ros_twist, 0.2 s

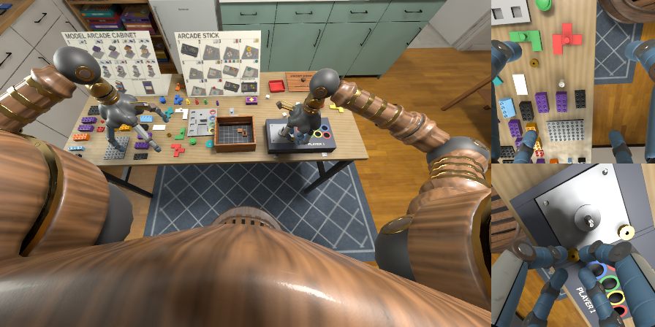R 523 -172 894, 2 3 -100, 45 -89 -2, 28, tips 0 -24 179, 24 0 179, 1 24 179, -24 0 178. L 415 454 972, 0 0 -100, -64 -77 0, 180, tips 0 100 179, 99 0 179, 0 -100 179, -99 0 179. Base. Camera 77 5 1523, 41 4 -91, 11 -99 0

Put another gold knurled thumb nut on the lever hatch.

right_twist: {linear: {x: -0.017, y: -0.072, z: 0.135}, angular: {x: 0.00, y: -0.02, z: 0.26}}
right_gripper: {position: 0.029}
right_thumb: {thumb_x: 0.000, thumb_y: -0.006, thumb_z: 0.002}
right_index: {index_x: 0.006, index_y: 0.002, index_z: 0.002}
right_middle: {middle_x: 0.000, middle_y: 0.000, middle_z: 0.000}
right_ring: {ring_x: 0.000, ring_y: 0.000, ring_z: 0.000}
left_twist: {linear: {x: 0.004, y: 0.002, z: 0.015}, angular: {x: 0.00, y: 0.00, z: 0.00}}
left_gripper: {position: 0.165}
left_thumb: {thumb_x: 0.000, thumb_y: -0.016, thumb_z: 0.001}
left_index: {index_x: -0.038, index_y: 0.000, index_z: 0.001}
left_middle: {middle_x: 0.000, middle_y: 0.036, middle_z: 0.001}
left_ring: {ring_x: 0.038, ring_y: 0.000, ring_z: 0.001}
cmd_vel: {linear: {x: 0.000, y: 0.000}, angular: {z: 0.00}}
